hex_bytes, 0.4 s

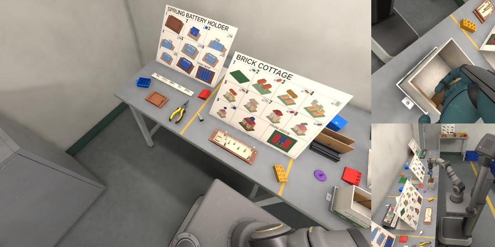R 672 551 -11, 34 91 -23, -75 41 51, 25, tips 13 14 91, 13 66 92, 5 37 62. Base. Head 35 58. Camera 1464, 0 85 53, 100 0 0

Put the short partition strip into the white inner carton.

7FD80B7E1800800800AEB8037EF8217ED81D832800800800800800800800800
